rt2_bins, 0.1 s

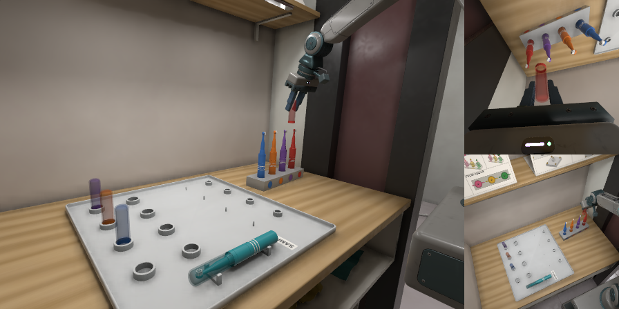R 652 -147 276, 42 -8 -90, 19 98 0, 25. Base. Camera 102 627 284, 73 -65 -21, -66 -75 3

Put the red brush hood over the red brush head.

0 131 118 125 128 128 128 255 128 128 128
